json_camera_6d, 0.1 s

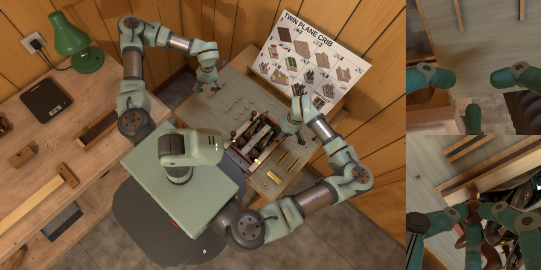R 345 -5 1110, 0 39 92, -98 -19 8, 15, tips 0 -15 147, 14 7 147, -14 7 148. L 17 -216 1178, 0 39 92, 91 38 -16, 40, tips 0 28 133, 24 -14 132, -24 -14 133. Base. Camera 1153, 0 -39 -92
{"right": {"position": [0.345, -0.005, 1.110], "rotation": [-0.211, 0.901, -0.380, -0.978, -0.195, 0.080], "gripper": 0.015, "thumb": [0.000, -0.015, 0.147], "index": [0.014, 0.007, 0.147], "middle": [-0.014, 0.007, 0.148]}, "left": {"position": [0.017, -0.216, 1.178], "rotation": [0.409, -0.841, 0.355, 0.913, 0.377, -0.159], "gripper": 0.040, "thumb": [0.000, 0.028, 0.133], "index": [0.024, -0.014, 0.132], "middle": [-0.024, -0.014, 0.133]}, "base": [0.000, 0.000, 0.000]}

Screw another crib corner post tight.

{"right": {"position": [0.345, -0.003, 1.112], "rotation": [-0.690, 0.666, -0.282, -0.723, -0.637, 0.266], "gripper": 0.000, "thumb": [0.000, -0.011, 0.145], "index": [0.008, 0.008, 0.146], "middle": [-0.009, 0.003, 0.145]}, "left": {"position": [0.017, -0.216, 1.178], "rotation": [0.409, -0.841, 0.355, 0.913, 0.377, -0.159], "gripper": 0.040, "thumb": [0.000, 0.028, 0.133], "index": [0.024, -0.014, 0.132], "middle": [-0.024, -0.014, 0.133]}, "base": [0.000, 0.000, 0.000]}
